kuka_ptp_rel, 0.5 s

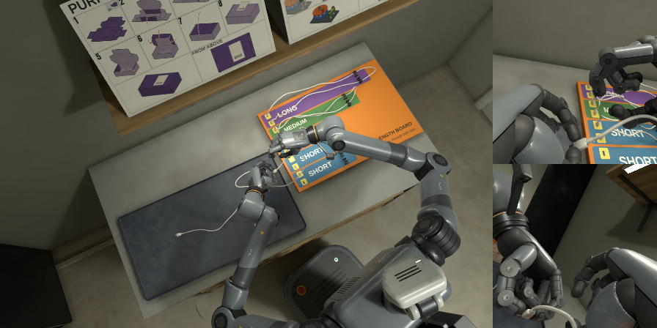R joints 27 53 -24 111 98 -38 -22, 592 -75 192, 16 62 -77, 52 61 60, 13, tips 17 26 108, 26 67 109, 6 44 75, -13 40 67. L joints 39 44 -47 116 50 -52 85, 559 -39 153, -18 -73 -66, -98 6 19, 0, tips 17 -35 107, 25 -56 109, 6 -45 64, -13 -42 56. Torso joints 648. Base. Camera 286 218 1508, 25 -14 -96, -63 -77 -5

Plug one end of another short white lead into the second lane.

R: PTP_REL {A1 -2.14, A2 -0.52, A3 -2.56, A4 3.51, A5 -3.17, A6 2.44, A7 2.37}
R: GRIP(11.5)
R: SET_thumb({thumb_x 0.0, thumb_y 1.2, thumb_z 0.0})
R: SET_index({index_x 0.2, index_y -1.1, index_z 0.1})
